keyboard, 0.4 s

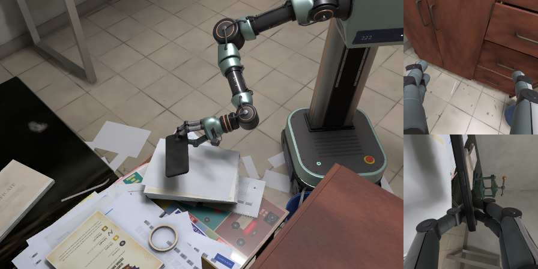R -105 1016 884, -95 28 -11, -29 -96 4, 3, tips 0 -11 144, 12 8 145, -12 10 146. L 893 1043 683, -35 50 -79, -93 -8 36, 126, tips 0 75 145, 12 -74 147, -12 -74 147. Camera 1760, -2 75 66, 100 3 0

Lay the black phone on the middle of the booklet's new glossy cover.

R> d56 f32 w47 k1 e4 j1 x3 thumb 0 -1 1 middle 0 -1 -1
